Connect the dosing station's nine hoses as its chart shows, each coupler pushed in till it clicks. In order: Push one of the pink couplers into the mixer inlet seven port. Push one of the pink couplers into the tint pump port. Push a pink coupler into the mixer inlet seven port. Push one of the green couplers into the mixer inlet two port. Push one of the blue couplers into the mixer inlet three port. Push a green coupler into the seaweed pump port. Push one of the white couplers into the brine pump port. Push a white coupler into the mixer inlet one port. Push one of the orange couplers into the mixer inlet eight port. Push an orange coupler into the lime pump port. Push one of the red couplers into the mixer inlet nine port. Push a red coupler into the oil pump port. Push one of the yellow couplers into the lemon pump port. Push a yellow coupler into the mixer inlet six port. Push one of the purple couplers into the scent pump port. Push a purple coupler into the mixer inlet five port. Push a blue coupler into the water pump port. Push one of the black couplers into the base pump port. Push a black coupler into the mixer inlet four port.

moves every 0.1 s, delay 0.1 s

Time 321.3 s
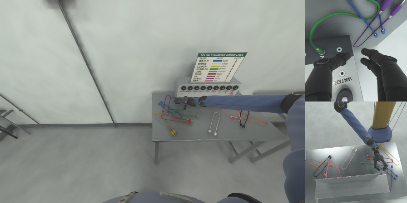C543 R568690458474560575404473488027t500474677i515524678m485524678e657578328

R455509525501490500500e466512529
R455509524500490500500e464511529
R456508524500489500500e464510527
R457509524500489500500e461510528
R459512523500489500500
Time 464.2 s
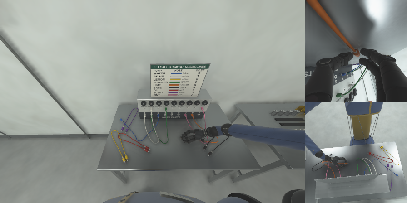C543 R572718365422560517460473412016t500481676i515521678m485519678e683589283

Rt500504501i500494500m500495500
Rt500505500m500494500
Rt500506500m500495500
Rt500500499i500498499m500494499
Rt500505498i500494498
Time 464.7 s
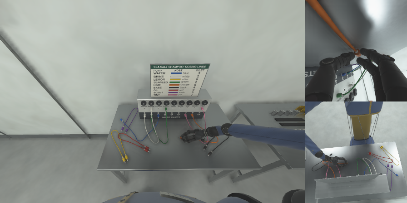C543 R572718365422560516460472413007t500485677i515520679m485511678e683589283

Rt500515493i500486495m500491495
Rt500524488i500478492m500485492
Rt500524487i500475490m500485492
Rt500519490i500478492m500490495
Rt500513494i500482494m500496498
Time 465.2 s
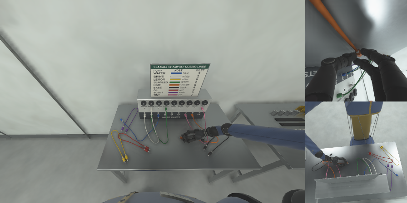C543 R572718365422560516460472413000t500491675i515521678m485501674e683589283

Ri500481493
Rt500519490i500475490m500491495
R498502498i500474489
R498498498t500520489m500490495
R498492498
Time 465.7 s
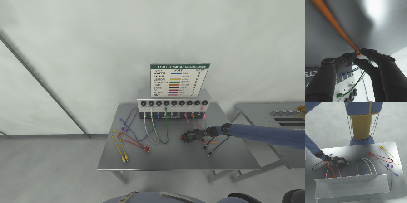C543 R572718365422561516460472413000t500491675i515521678m485501674e683589283

R498482499t500518491i500475490m500492496
R499476499t500512495i500480493m500497499
R500477499t500506498i500484495m500501501
R499482499
R499490499i500485495
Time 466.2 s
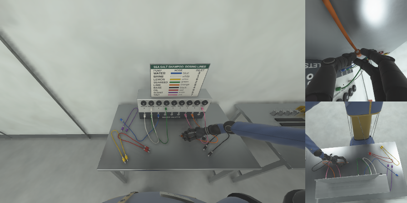C543 R571709364422561517460473412000t500490676i515520679m485502675e685585280

R499496499
hold
hold
hold
hold
R501497492500498500500
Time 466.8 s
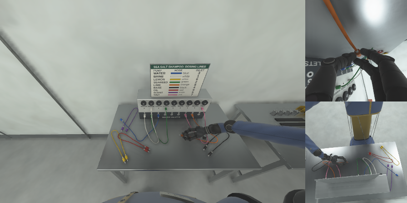C543 R572707364422561517460473412000t500489676i515520679m485502675e686584279

R503496483500495500500
R504495474500493500500
R505494468500491500500
R506493464500490500500e505489491
R505492463500490500500t500510495i500483493m500498498
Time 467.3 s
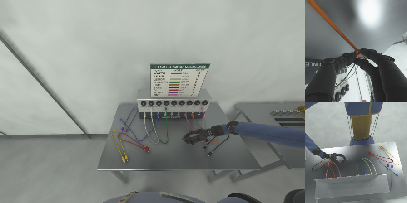C543 R573706354421561509469473409000t500489676i515520679m485502675e688581275

R504491461500490500500t500513494i500481493m500496498
R503490460499491501500t500515493i500479492m500494497
R500489459499492501500t500517491i500478490m500493496
R497487459500494500500t500519490i500476489m500491495
R491482468500500500500t500520489i500475488m500491495
